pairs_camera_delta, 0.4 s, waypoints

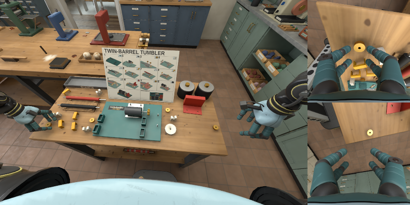R 363 92 435, 0 58 81, 28 -78 56, 52, tips 19 -34 131, 19 34 131, -19 34 131, -19 -34 131. L -564 114 598, 27 56 79, -3 -81 58, 34, tips 19 25 131, 19 -26 131, -19 -25 131, -19 26 131. Base. Camera 582, 0 -58 -81

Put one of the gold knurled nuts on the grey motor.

R: position x=+0 y=+0 z=+0 grip=+1 thumb thumb_x=+0 thumb_y=+0 thumb_z=+0 index index_x=+0 index_y=+0 index_z=+0 middle middle_x=+0 middle_y=+0 middle_z=+0 ring ring_x=+0 ring_y=+0 ring_z=+0 | L: position x=+0 y=+4 z=+6 rotation rx=+0.1 ry=-0.1 rz=+0.1 grip=-2 thumb thumb_x=+0 thumb_y=-3 thumb_z=+0 index index_x=+0 index_y=+2 index_z=+0 middle middle_x=+0 middle_y=+2 middle_z=+0 ring ring_x=+0 ring_y=-2 ring_z=+0 | base forward=+0 left=+0 turn_left=+0.0
